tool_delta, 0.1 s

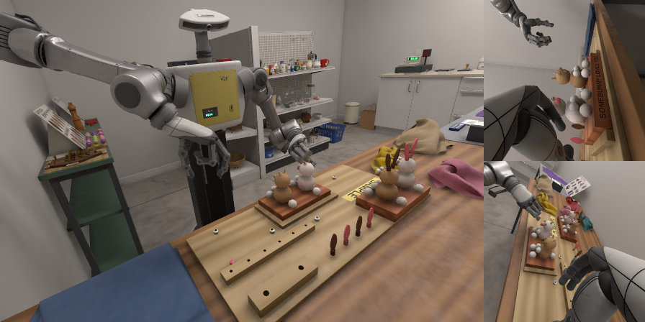R -113 237 510, 0 100 0, 100 0 6, 55, tips 13 15 134, 26 86 136, 7 86 136, -11 44 71. L 214 359 730, 48 54 -69, 57 40 72, 12, tips 16 -31 122, 18 -71 124, 7 -47 80, -11 -43 71. Base. Camera 441, -4 39 92, 100 9 0

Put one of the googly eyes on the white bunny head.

R500500500500500500501t500500500i500500500m500500500r500500500 L497511506491509487501t500500500i500501500m500500500r500500499 B500500500
